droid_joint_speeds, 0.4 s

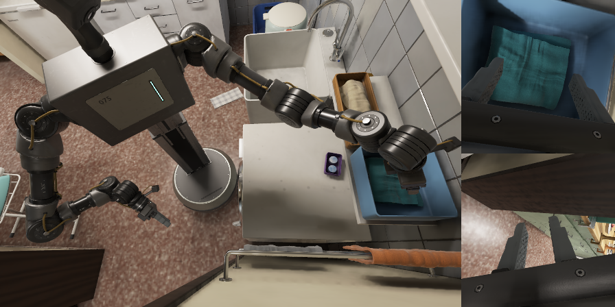R joints 43 43 -118 129 64 -53 -61, 420 -164 143, 75 32 -58, 53 23 81, 28. L joints 67 28 -6 55 -12 -99 -130, 720 583 416, 27 43 -86, 86 -52 1, 84. Torso joints 925. Base. Camera 679 126 1042, -40 9 -91, 47 87 -12

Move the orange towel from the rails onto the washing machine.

[0.00, 0.00, 0.00, 0.00, 0.01, 0.00, -0.01, 0.75, -0.26, 0.02, 0.04, 0.75, -0.06, -0.15, 0.05, 0.30, 0.000, 0.000, 0.000, 0.000]
